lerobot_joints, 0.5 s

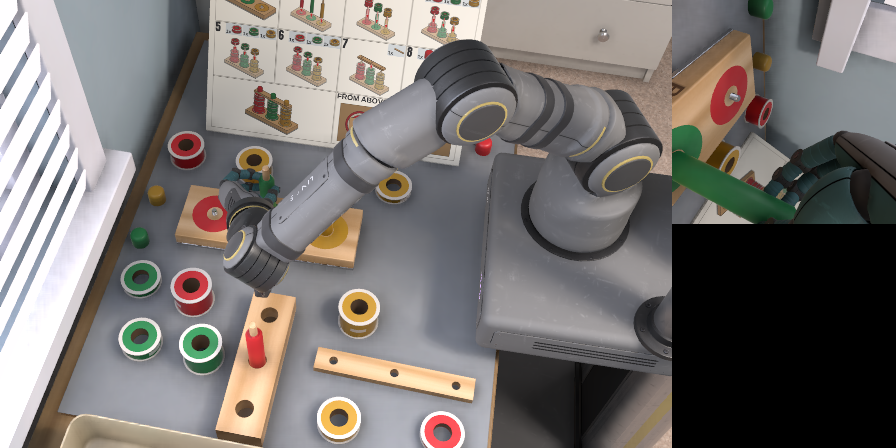R joints -26 47 2 90 -67 80 67, 496 29 890, -34 -79 -52, 92 -40 0, 15, tips 11 24 105, 21 51 105, 4 52 104. Torso joints 525. Base. Camera 296 720 1848, 8 -56 -83, -99 -16 2
{"j1.pos": -26.4, "j2.pos": 46.8, "j3.pos": 1.9, "j4.pos": 89.8, "j5.pos": -67.3, "j6.pos": 79.7, "j7.pos": 67.0, "grip.pos": 18, "thumb_x.pos": 11.5, "thumb_y.pos": 24.2, "thumb_z.pos": 104.6, "index_x.pos": 20.8, "index_y.pos": 51.2, "index_z.pos": 104.7, "middle_x.pos": 4.0, "middle_y.pos": 52.2, "middle_z.pos": 104.5, "t1.pos": 525.3, "forward.pos": 0.0, "left.pos": 0.0, "turn_left.pos": 0.0}

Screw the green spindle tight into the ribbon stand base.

{"j1.pos": -24.7, "j2.pos": 55.1, "j3.pos": 1.3, "j4.pos": 74.1, "j5.pos": -58.5, "j6.pos": 90.7, "j7.pos": 64.7, "grip.pos": 0, "thumb_x.pos": 17.2, "thumb_y.pos": 55.1, "thumb_z.pos": 90.6, "index_x.pos": 17.8, "index_y.pos": 39.0, "index_z.pos": 100.6, "middle_x.pos": 4.9, "middle_y.pos": 39.1, "middle_z.pos": 99.4, "t1.pos": 525.5, "forward.pos": 0.0, "left.pos": 0.0, "turn_left.pos": 0.0}
